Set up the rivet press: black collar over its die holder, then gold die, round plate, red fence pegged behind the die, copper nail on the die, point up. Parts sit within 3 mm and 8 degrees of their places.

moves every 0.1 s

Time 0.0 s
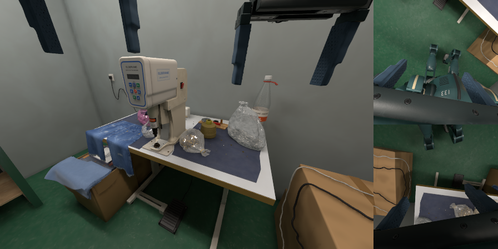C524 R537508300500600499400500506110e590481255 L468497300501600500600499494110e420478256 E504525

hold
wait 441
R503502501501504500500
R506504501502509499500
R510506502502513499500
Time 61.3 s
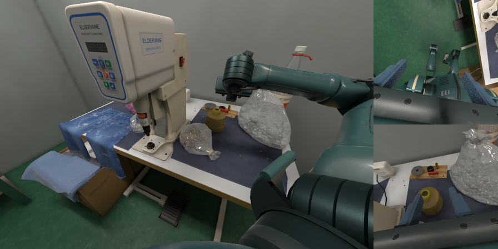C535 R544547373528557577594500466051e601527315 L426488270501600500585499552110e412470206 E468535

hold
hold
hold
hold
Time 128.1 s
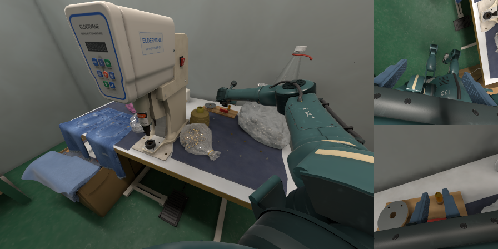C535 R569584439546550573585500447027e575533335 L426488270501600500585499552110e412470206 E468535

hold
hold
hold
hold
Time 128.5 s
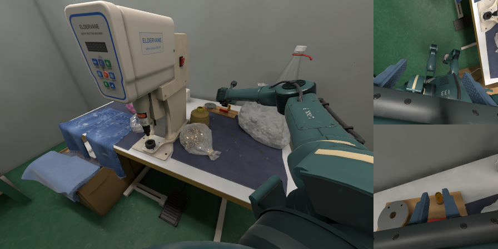C535 R569584439546550573585500447027e575533335 L426488270501600500585499552110e412470206 E468535

hold
hold
hold
hold
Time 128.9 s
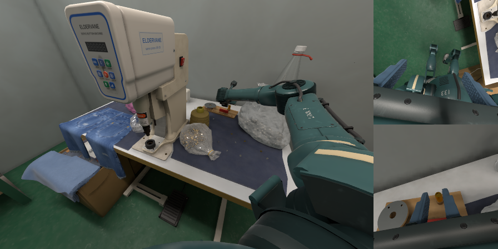C535 R568584439546550573585500447027e575533335 L426488270501600500585499552110e412470206 E468535

hold
hold
hold
R503509504
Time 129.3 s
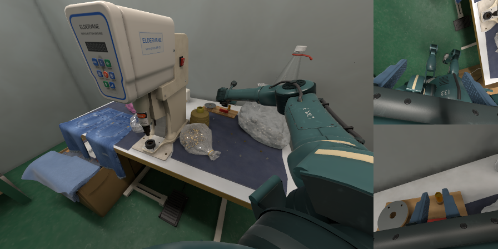C535 R568584439546550573585500447027e575533335 L426488270501600500585499552110e412470206 E468535

R506517508
R507521511
R507519511
R506514509
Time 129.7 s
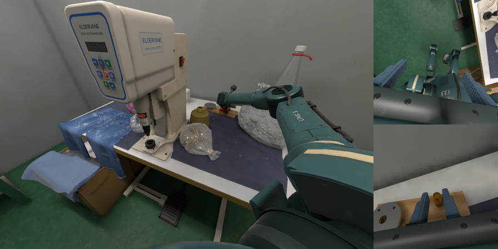C535 R571591443546550573585500447027e570538337 L426488270501600500585499552110e412470206 E468535

R505509507
R502505504
hold
hold
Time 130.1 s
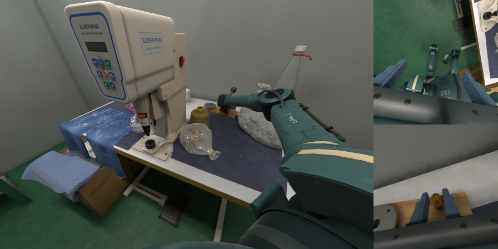C535 R573595446546550573585500447027e568540338 L426488270501600500585499552110e412470206 E468535

hold
hold
hold
hold
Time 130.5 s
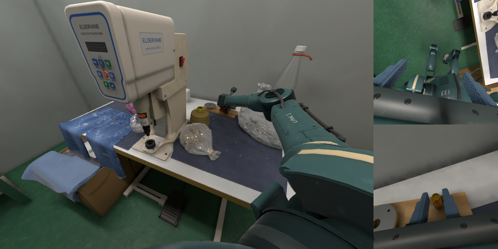C535 R573595445546550573585500447027e568540338 L426488270501600500585499552110e412470206 E468535

hold
hold
hold
hold
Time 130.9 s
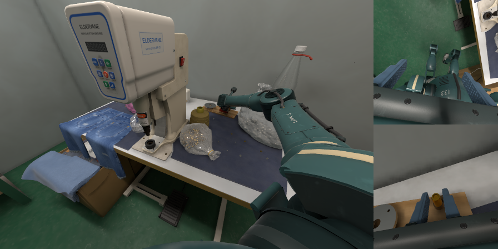C535 R573595445546550573585500447027e568540338 L426488270501600500585499552110e412470206 E468535

hold
hold
hold
hold
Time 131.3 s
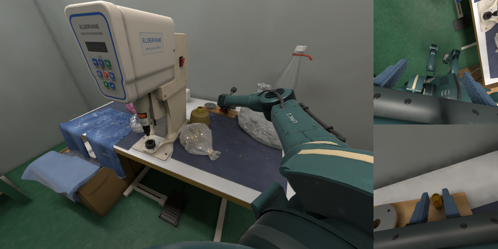C535 R573594445546550573585500447027e568540338 L426488270501600500585499552110e412470206 E468535

hold
hold
hold
hold
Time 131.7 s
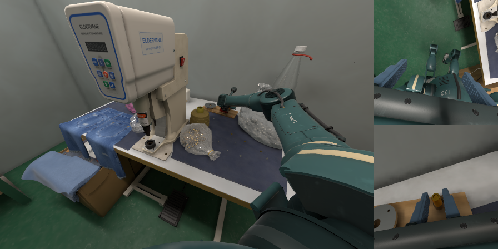C535 R573594445546550573585500447027e568540338 L426488270501600500585499552110e412470206 E468535

hold
hold
R500500500500500499473
hold
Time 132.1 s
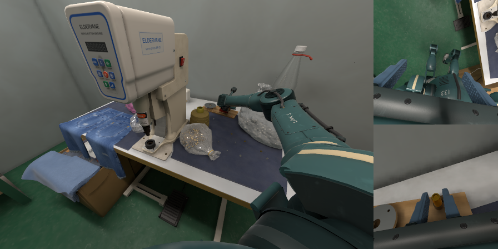C535 R573594445546550573585500447023e568540338 L426488270501600500585499552110e412470206 E468535

hold
hold
hold
hold
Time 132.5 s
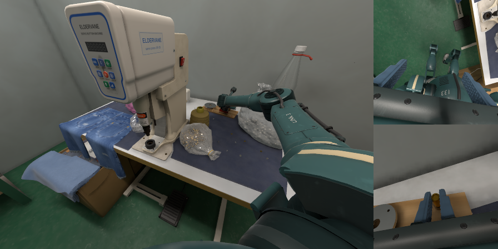C535 R573594446546550573585500447015e567540338 L426488270501600500585499552110e412470206 E468535

hold
hold
hold
hold
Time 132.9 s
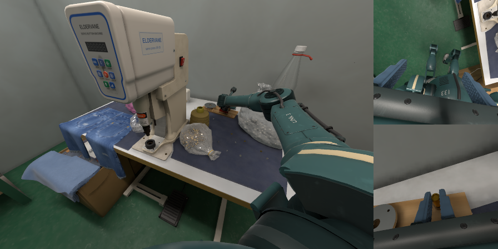C535 R573594446546550573585500447015e567540338 L426488270501600500585499552110e412470206 E468535

hold
R500498500
R500488500
R500477498
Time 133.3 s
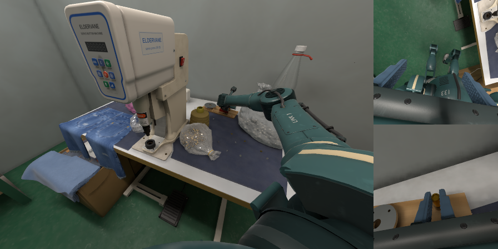C535 R573593445546550573585499447015e568540338 L426488270501600500585499552110e412470206 E468535

R495469490
R487467481501498500500
R481470469501496500500e531478484
R476474460500495500500e534487481
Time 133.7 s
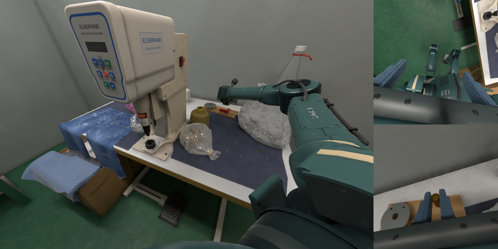C535 R569581440545549574586500449015e578531333 L426488270501600500585499552110e412470206 E468535

R474476457500495500500e532497481
R474476457500495500500
R474477457500495500500
R473477456500495500500
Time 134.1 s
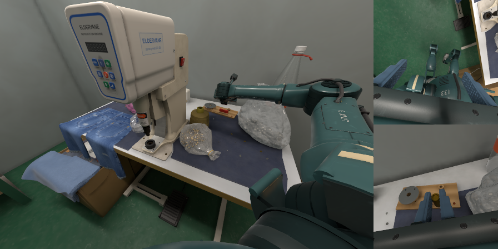C535 R556570419538550578590500457015e590531326 L426488270501600500585499552110e412470206 E468535

R472478456500495500500
R471481456500495500500
R469485457500495500500
R466488457500494500500e497492501
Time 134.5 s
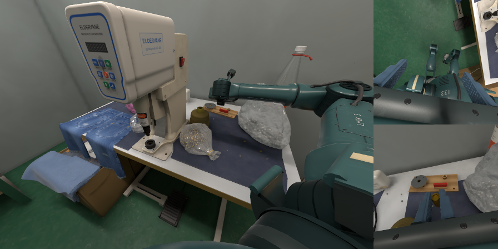C535 R544562400531549581593500464015e594531322 L426488270501600500585499552110e412470206 E468535

R463493457500494500500
R461497457500494500500
R459501458500493500500e481487512
R459502459500493500500e475481513
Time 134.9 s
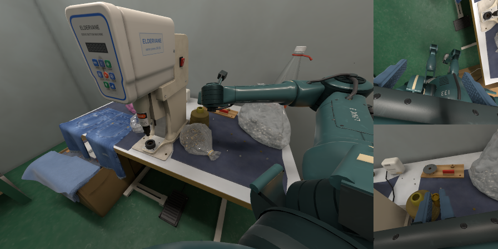C535 R528560382523549584596500473015e589526326 L426489270501600500585499552110e412470206 E468535

R459502458500494500500
R459502458499494500500
R459502459499493500500
R458503459499493500500e453483515
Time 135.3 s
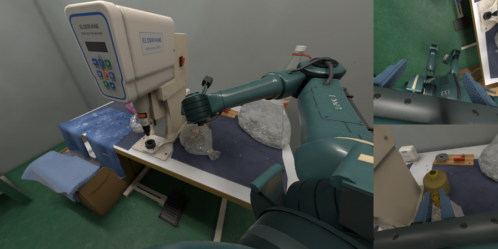C535 R511560364515549586598500483015e574519332 L426488270501600500585499552110e412470206 E468535

R458503459500493500500e446474510
R458505460500494500500e438465502
R457510463499495500500e431464494
R455516468499497500500e426469488
